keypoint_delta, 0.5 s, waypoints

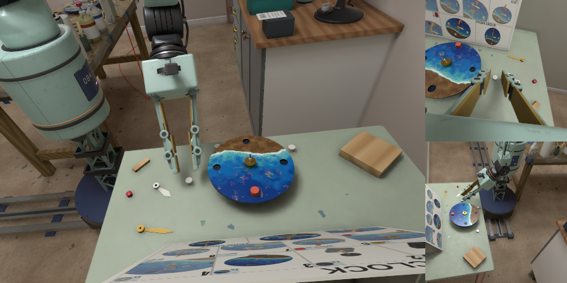R -113 433 376, 7 71 -70, -99 0 -11, 34. Camera 493, -7 70 71, 99 11 0

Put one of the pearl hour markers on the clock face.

R502525486500501499500501499
